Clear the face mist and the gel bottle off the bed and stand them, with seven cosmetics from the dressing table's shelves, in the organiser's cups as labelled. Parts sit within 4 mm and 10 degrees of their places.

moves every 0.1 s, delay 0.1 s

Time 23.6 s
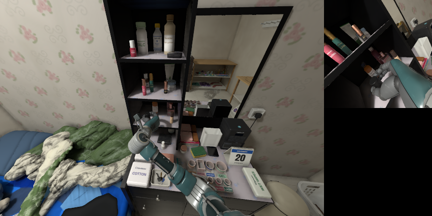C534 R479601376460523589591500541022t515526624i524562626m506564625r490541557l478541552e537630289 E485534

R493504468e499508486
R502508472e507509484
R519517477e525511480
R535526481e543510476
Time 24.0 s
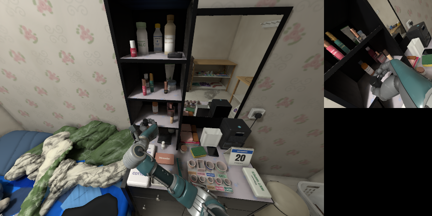C534 R478604363460523589591500541022t515526625i524562626m506564625r490542556l478542551e537634283 E485534

R548531484500499500500e556506471
R555532486e563500468
R558531487e566492468
R558529487499499499500e565485468
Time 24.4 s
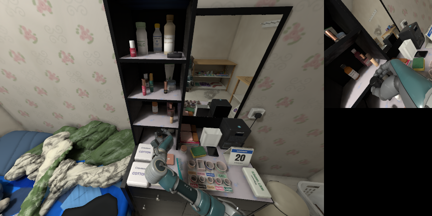C534 R500617357459523588591500542022t515526625i524562626m506564625r490542556l478542551e560637270 E485534

R558528486e562478466
R558526485e551479455
R559524483e536484441
R557524481499501499500e523488433
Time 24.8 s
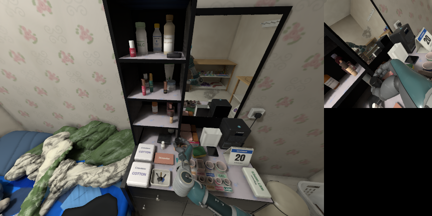C534 R525630350458524588590500543022t515526625i524562626m506564625r490542556l478542551e585629253 E485534

R551525479e510490434
R541526480e497495440
R526525486e487502456
R512521493e482507473
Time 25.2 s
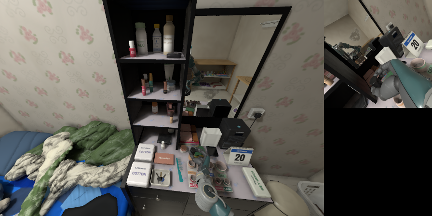C534 R545641342459526587590499543022t515526625i524562626m506564625r490542556l478542551e590625226 E485534

R503512498e487506487
R500504499e495502496
hold
hold
